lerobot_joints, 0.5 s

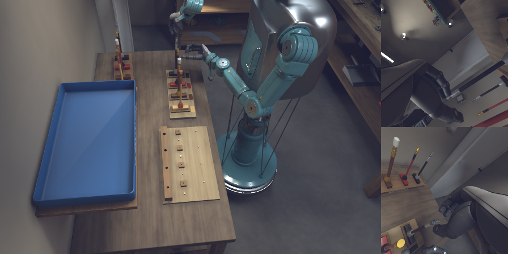R joints 117 28 -120 117 80 -95 146, 436 -197 284, 0 0 -100, 48 -88 -1, 30, tips 15 25 125, 24 69 125, 7 69 125. L joints 16 3 -67 94 -69 -16 -5, 391 -182 202, 97 -26 0, 26 96 -11, 28, tips 15 4 124, 20 -38 112, 5 -40 109. Torso joints 395. Base. Camera 536 1050 1104, -10 -63 -77, -99 11 4
{"right_j1.pos": 117.4, "right_j2.pos": 27.7, "right_j3.pos": -120.1, "right_j4.pos": 116.7, "right_j5.pos": 80.1, "right_j6.pos": -94.9, "right_j7.pos": 146.2, "right_grip.pos": 31, "right_thumb_x.pos": 14.8, "right_thumb_y.pos": 24.5, "right_thumb_z.pos": 124.6, "right_index_x.pos": 24.1, "right_index_y.pos": 69.4, "right_index_z.pos": 125.4, "right_middle_x.pos": 6.5, "right_middle_y.pos": 69.1, "right_middle_z.pos": 125.0, "left_j1.pos": 16.0, "left_j2.pos": 2.6, "left_j3.pos": -66.9, "left_j4.pos": 94.3, "left_j5.pos": -68.6, "left_j6.pos": -16.2, "left_j7.pos": -5.4, "left_grip.pos": 29, "left_thumb_x.pos": 14.8, "left_thumb_y.pos": 4.1, "left_thumb_z.pos": 123.8, "left_index_x.pos": 19.6, "left_index_y.pos": -38.1, "left_index_z.pos": 112.0, "left_middle_x.pos": 5.3, "left_middle_y.pos": -40.0, "left_middle_z.pos": 109.2, "t1.pos": 394.7, "forward.pos": 0.0, "left.pos": 0.0, "turn_left.pos": 0.0}

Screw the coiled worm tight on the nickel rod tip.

{"right_j1.pos": 121.9, "right_j2.pos": 47.3, "right_j3.pos": -125.9, "right_j4.pos": 131.7, "right_j5.pos": 55.8, "right_j6.pos": -70.4, "right_j7.pos": 102.3, "right_grip.pos": 31, "right_thumb_x.pos": 14.8, "right_thumb_y.pos": 24.6, "right_thumb_z.pos": 124.7, "right_index_x.pos": 24.1, "right_index_y.pos": 69.5, "right_index_z.pos": 125.4, "right_middle_x.pos": 6.0, "right_middle_y.pos": 69.7, "right_middle_z.pos": 125.0, "left_j1.pos": 27.3, "left_j2.pos": -5.3, "left_j3.pos": -71.8, "left_j4.pos": 79.1, "left_j5.pos": -76.2, "left_j6.pos": -19.5, "left_j7.pos": 11.1, "left_grip.pos": 28, "left_thumb_x.pos": 14.6, "left_thumb_y.pos": 2.6, "left_thumb_z.pos": 124.8, "left_index_x.pos": 20.2, "left_index_y.pos": -37.3, "left_index_z.pos": 111.7, "left_middle_x.pos": 5.3, "left_middle_y.pos": -40.1, "left_middle_z.pos": 109.2, "t1.pos": 394.7, "forward.pos": 0.0, "left.pos": 0.2, "turn_left.pos": 0.0}
